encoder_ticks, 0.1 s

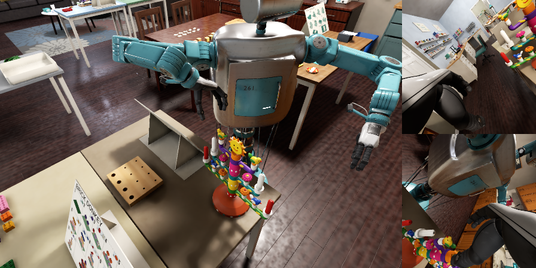R joints -32 107 53 122 143 -70 -94, 342 -228 1172, 34 21 -92, -58 81 -3, 74, tips 15 2 124, 21 91 126, 4 91 126. L joints 55 70 -55 117 69 -41 11, 499 248 1032, 22 -16 -96, -79 56 -27, 59, tips 15 -10 124, 22 -84 125, 4 -84 125. Torso joints 351. Base. Camera 959 -301 1628, -74 4 -67, 8 100 -3
1688,3263,2648,3439,3673,1257,983,74,15,2,124,21,91,126,4,91,126,2676,2849,1427,3381,2832,1583,2173,59,15,-10,124,22,-84,125,4,-84,125,351,0,0,2048

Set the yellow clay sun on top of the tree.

1713,3244,2653,3455,3678,1231,1007,75,15,2,124,21,92,126,4,91,126,2676,2848,1426,3381,2831,1582,2174,59,15,-10,124,22,-83,125,4,-84,125,351,0,0,2048
